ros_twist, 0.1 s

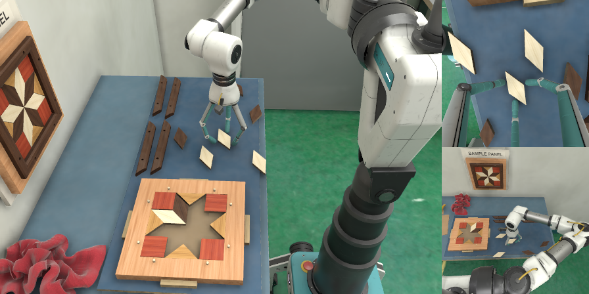R 374 -221 21, 0 0 -100, 79 -61 0, 53, tips 0 -33 199, 29 17 200, -29 16 200. Base. Camera 336 621 799, 4 -72 -70, -100 -4 -2

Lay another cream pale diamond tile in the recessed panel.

twist: {linear: {x: 0.000, y: 0.000, z: 0.000}, angular: {x: 0.00, y: 0.00, z: 0.00}}
gripper: {position: 0.040}
thumb: {thumb_x: 0.000, thumb_y: 0.060, thumb_z: 0.000}
index: {index_x: -0.041, index_y: -0.021, index_z: 0.000}
middle: {middle_x: 0.049, middle_y: -0.031, middle_z: -0.001}
cmd_vel: {linear: {x: 0.000, y: 0.000}, angular: {z: 0.00}}
